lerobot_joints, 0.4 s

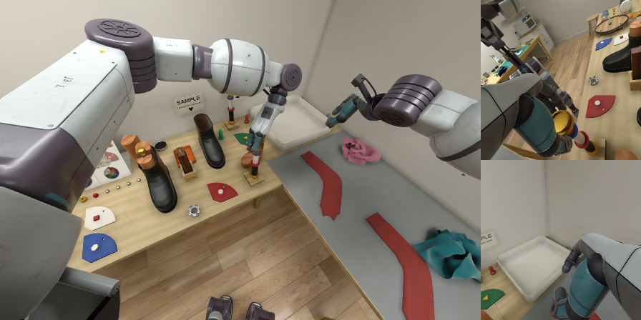R joints 86 63 -74 122 43 -66 102, 702 -210 1119, 25 43 -87, 89 -45 4, 18, tips 24 31 133, 25 85 135, 9 55 93. L joints 107 20 -107 83 121 -102 -134, 616 40 1018, -2 3 -100, 96 -27 -3, 48, tips 21 -22 153, 34 -90 155, 9 -90 155. Torso joints 532. Base. Camera 148 15 1502, 61 12 -78, 20 -98 0
{"right_j1.pos": 86.1, "right_j2.pos": 63.3, "right_j3.pos": -74.1, "right_j4.pos": 122.4, "right_j5.pos": 42.5, "right_j6.pos": -65.7, "right_j7.pos": 101.5, "right_grip.pos": 16, "right_thumb_x.pos": 24.0, "right_thumb_y.pos": 30.9, "right_thumb_z.pos": 133.0, "right_index_x.pos": 25.3, "right_index_y.pos": 85.0, "right_index_z.pos": 135.0, "right_middle_x.pos": 8.5, "right_middle_y.pos": 54.6, "right_middle_z.pos": 92.9, "left_j1.pos": 107.3, "left_j2.pos": 19.7, "left_j3.pos": -107.1, "left_j4.pos": 82.8, "left_j5.pos": 121.2, "left_j6.pos": -102.5, "left_j7.pos": -133.9, "left_grip.pos": 40, "left_thumb_x.pos": 20.7, "left_thumb_y.pos": -22.3, "left_thumb_z.pos": 153.2, "left_index_x.pos": 34.0, "left_index_y.pos": -90.4, "left_index_z.pos": 154.6, "left_middle_x.pos": 8.9, "left_middle_y.pos": -90.2, "left_middle_z.pos": 154.7, "t1.pos": 532.1, "forward.pos": 0.0, "left.pos": 0.0, "turn_left.pos": 0.0}

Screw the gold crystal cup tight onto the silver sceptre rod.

{"right_j1.pos": 86.1, "right_j2.pos": 63.2, "right_j3.pos": -74.1, "right_j4.pos": 122.5, "right_j5.pos": 42.5, "right_j6.pos": -65.8, "right_j7.pos": 101.6, "right_grip.pos": 16, "right_thumb_x.pos": 24.0, "right_thumb_y.pos": 31.0, "right_thumb_z.pos": 133.0, "right_index_x.pos": 25.1, "right_index_y.pos": 85.0, "right_index_z.pos": 134.9, "right_middle_x.pos": 8.5, "right_middle_y.pos": 54.4, "right_middle_z.pos": 92.2, "left_j1.pos": 106.0, "left_j2.pos": 28.2, "left_j3.pos": -105.1, "left_j4.pos": 85.5, "left_j5.pos": 130.5, "left_j6.pos": -84.0, "left_j7.pos": -103.6, "left_grip.pos": 48, "left_thumb_x.pos": 21.2, "left_thumb_y.pos": -18.8, "left_thumb_z.pos": 153.2, "left_index_x.pos": 33.1, "left_index_y.pos": -96.0, "left_index_z.pos": 154.6, "left_middle_x.pos": 8.9, "left_middle_y.pos": -95.4, "left_middle_z.pos": 154.7, "t1.pos": 532.3, "forward.pos": -0.1, "left.pos": -0.2, "turn_left.pos": 0.0}
